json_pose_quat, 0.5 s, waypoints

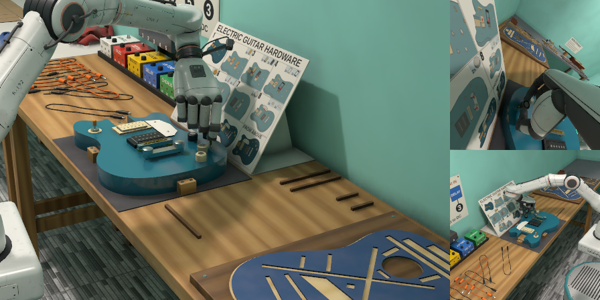R 644 168 865, -1 -6 -100, -17 -98 7, 9, tips 25 45 154, 25 86 156, 9 64 89, -15 61 80, -31 59 72. Base. Camera 3 -1236 1520, 40 82 -41, 90 -43 2
{"arm": {"position": [0.644, 0.168, 0.865], "rotation": [0.032, 0.996, -0.083, -0.004], "gripper": 0.009, "thumb": [0.025, 0.045, 0.154], "index": [0.025, 0.086, 0.156], "middle": [0.009, 0.064, 0.089], "ring": [-0.015, 0.061, 0.080], "little": [-0.031, 0.059, 0.072]}, "base": [0.000, 0.000, 0.000]}

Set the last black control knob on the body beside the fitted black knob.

{"arm": {"position": [0.650, 0.168, 0.863], "rotation": [0.022, 0.996, -0.083, -0.006], "gripper": 0.000, "thumb": [0.025, 0.051, 0.152], "index": [0.026, 0.080, 0.154], "ring": [-0.015, 0.061, 0.079], "little": [-0.030, 0.059, 0.073]}}
